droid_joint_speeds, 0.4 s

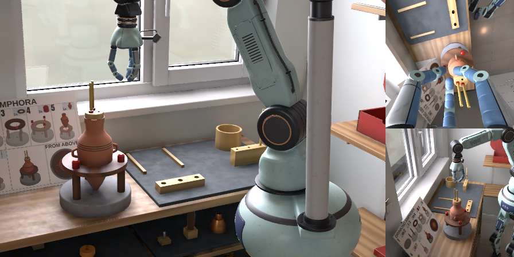R joints 30 17 82 4 76 -108, 444 -240 387, 0 1 -100, 22 98 1, 18, tips 0 -17 146, 14 8 146, -15 8 146. Torso joints 304. Base. Camera 166 1370 830, 4 -94 -35, -100 -6 4

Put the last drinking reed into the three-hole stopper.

[0.46, -0.20, 0.47, 0.02, -0.24, -0.34, 0.88, 0.000, 0.000, 0.000, 0.000, 0.000, 0.000, 0.000, 0.000, 0.000, 0.000, 0.000, 0.000, 0.000]
